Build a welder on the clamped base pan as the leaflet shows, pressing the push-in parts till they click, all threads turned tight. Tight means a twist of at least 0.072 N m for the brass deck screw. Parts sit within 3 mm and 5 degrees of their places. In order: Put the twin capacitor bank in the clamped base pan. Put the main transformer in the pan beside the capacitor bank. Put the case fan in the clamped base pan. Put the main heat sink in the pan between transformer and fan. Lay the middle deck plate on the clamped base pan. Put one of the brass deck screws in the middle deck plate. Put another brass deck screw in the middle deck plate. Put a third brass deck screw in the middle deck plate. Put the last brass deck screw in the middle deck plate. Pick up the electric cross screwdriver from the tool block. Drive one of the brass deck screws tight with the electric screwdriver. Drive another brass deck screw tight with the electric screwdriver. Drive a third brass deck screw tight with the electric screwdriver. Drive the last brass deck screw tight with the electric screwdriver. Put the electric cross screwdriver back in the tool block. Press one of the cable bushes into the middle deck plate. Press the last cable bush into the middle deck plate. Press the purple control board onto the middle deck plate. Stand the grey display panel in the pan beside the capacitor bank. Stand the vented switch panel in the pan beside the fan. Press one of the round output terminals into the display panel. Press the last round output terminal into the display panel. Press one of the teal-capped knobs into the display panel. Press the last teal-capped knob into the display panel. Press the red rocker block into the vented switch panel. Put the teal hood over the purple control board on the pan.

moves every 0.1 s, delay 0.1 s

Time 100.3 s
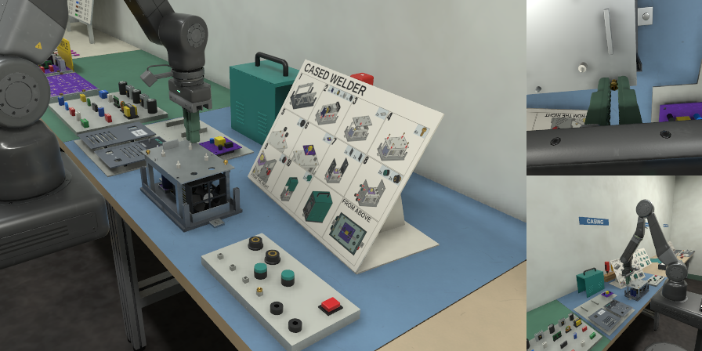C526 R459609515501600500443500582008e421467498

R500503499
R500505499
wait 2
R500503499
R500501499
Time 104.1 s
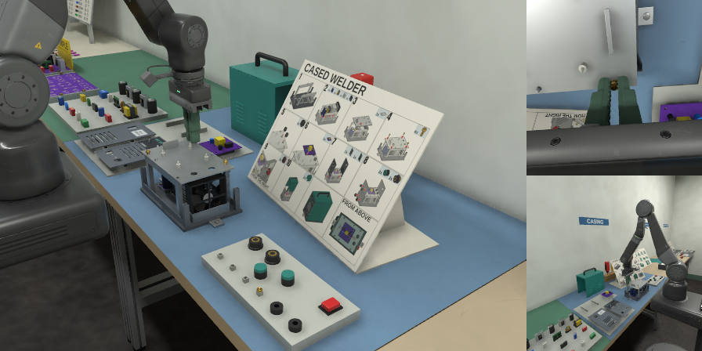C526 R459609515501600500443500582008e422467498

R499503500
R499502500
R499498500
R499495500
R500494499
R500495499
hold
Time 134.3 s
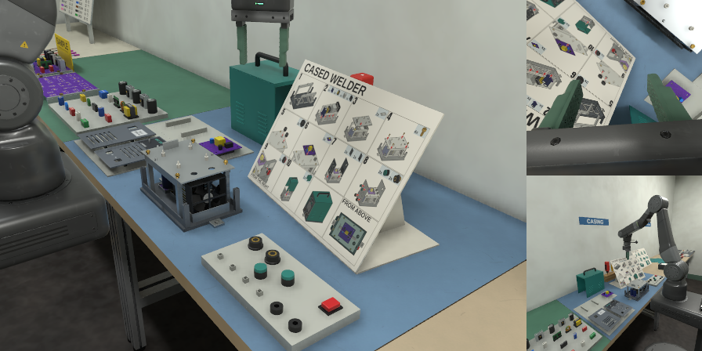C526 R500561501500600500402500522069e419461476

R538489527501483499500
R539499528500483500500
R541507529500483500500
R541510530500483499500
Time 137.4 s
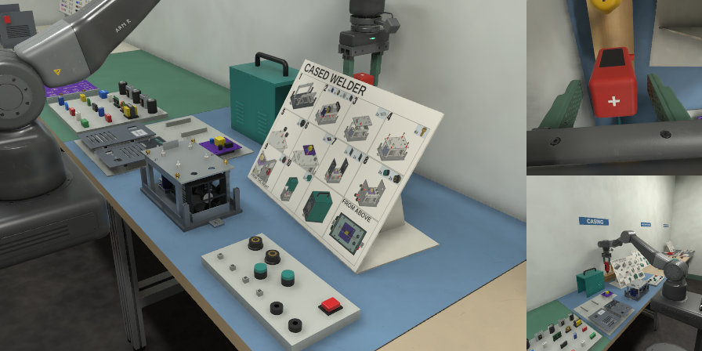C526 R555588540501600500416501446069e469510508

R499505499
hold
hold
R499499500500500500460
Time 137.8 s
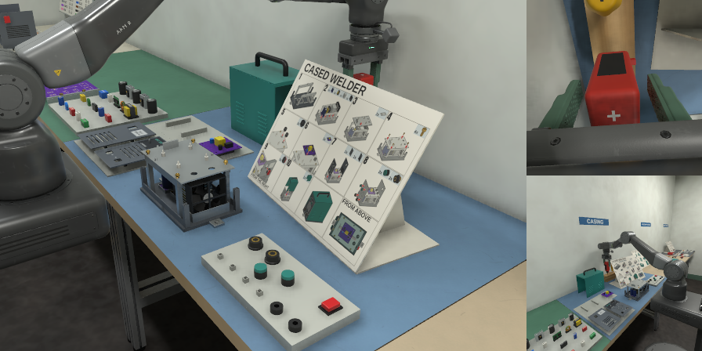C526 R555592539501600500416501446069e469511508

R499499500500500500460
R499499500500500500460
R499498500500500500460
R499499500500500500460
hold
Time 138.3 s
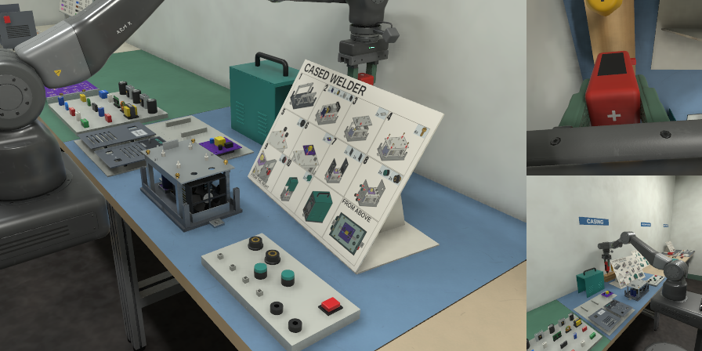C526 R555592540501600500416501446042e470512508

R499498499
R499493499
R499485499
R498474500
R498465500
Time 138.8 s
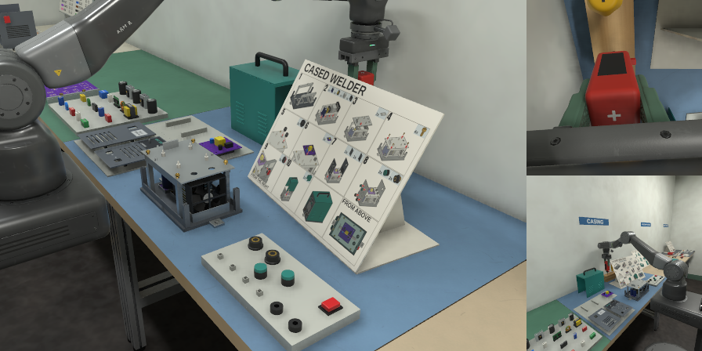C526 R555590540500600500416500446042e469511508

R498460500
R499459500
R497459500
R492461501
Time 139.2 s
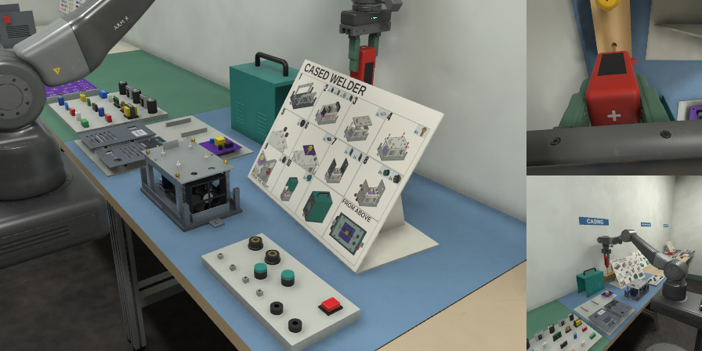C526 R555574540501600500416501446042e467507507

R482463503
R472466505
R462469507500499500500
R456471508
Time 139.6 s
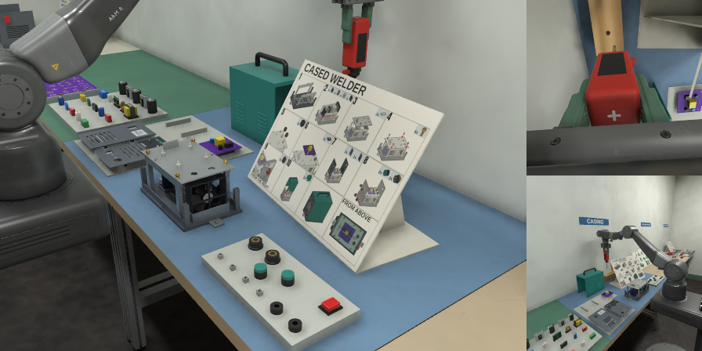C526 R548559541501600500416501446042e461499506

R454471508
R454472507
R453477504
R452483499
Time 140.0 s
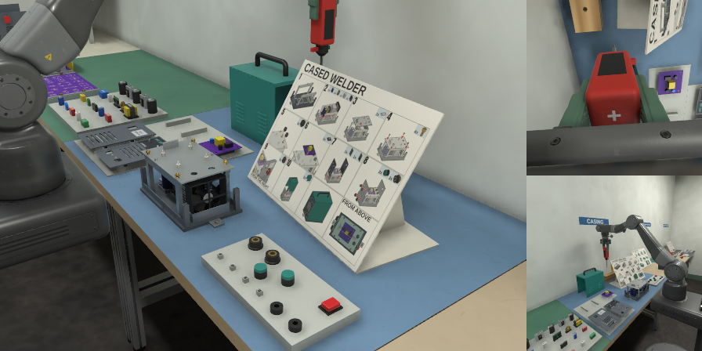C526 R529547545501600500416501445042e446482503

R450490493
R449495488500499500500
R449497486
R449498485
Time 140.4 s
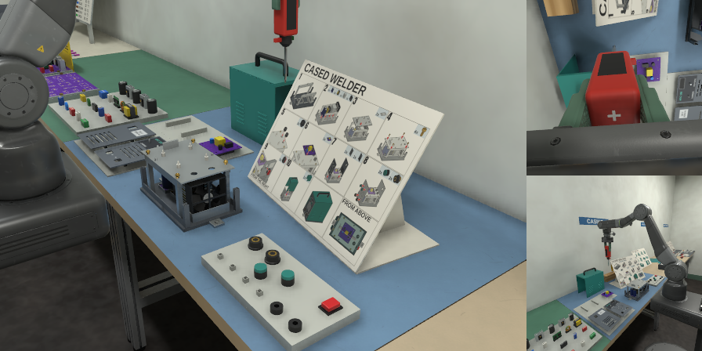C526 R508543543501600500417501445042e429469496

R450500484500500501500
R451502482500499501500
R455507477
R458511472
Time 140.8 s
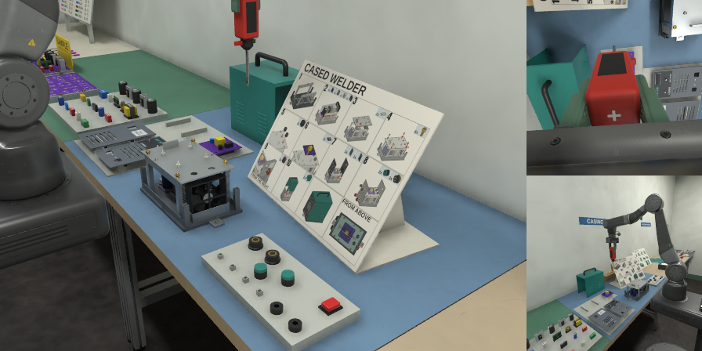C526 R486543537501600500417501444042e412461485

R461514468
R462516467
R465518469
R469519472
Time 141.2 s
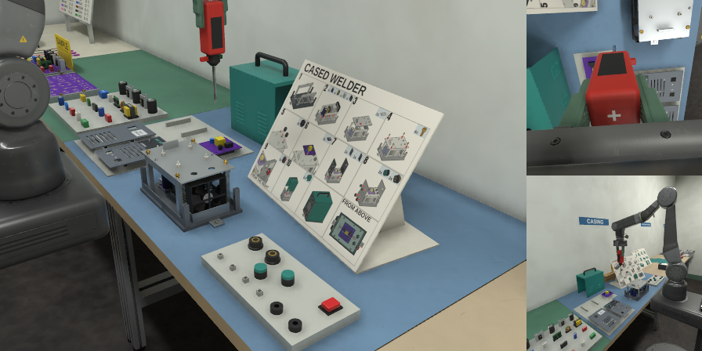C526 R469550524501600501417501444042e400456473

R478520480
R487521488
R494517495
R498512498
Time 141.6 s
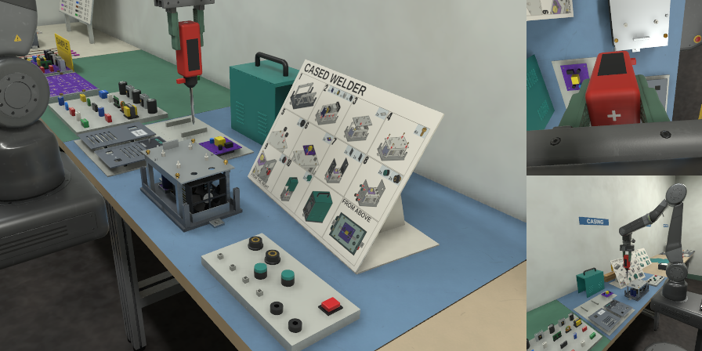C526 R459559515501600501417501444042e394455467

R500505499500499500500
hold
hold
hold
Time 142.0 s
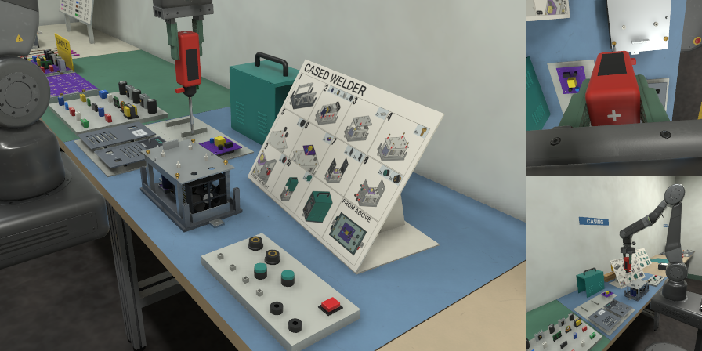C526 R459563515500600500418500443042e395455468

hold
R499499500
R499500500
R500501500
R500503500
R500506499
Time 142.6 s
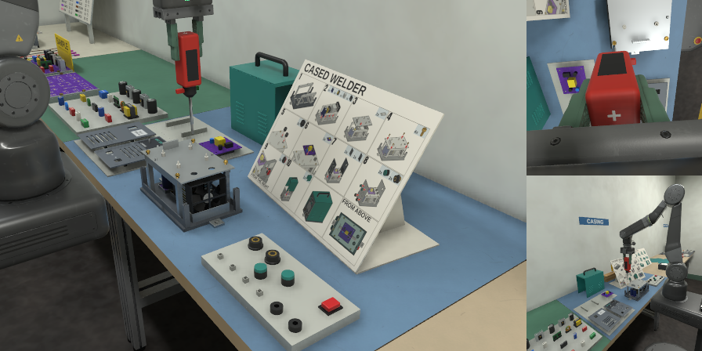C526 R459563515500600500418501443042e395455468

R500507499
R500506500
R499505500
R499505499
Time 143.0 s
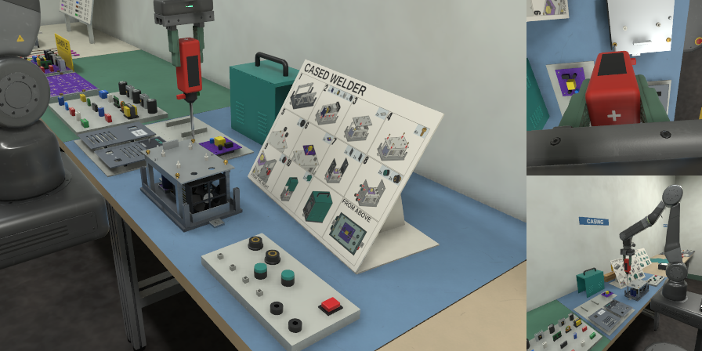C526 R459567515500600500418500443042e397455470

R499505500
R500505500
R500506500500500501500
hold
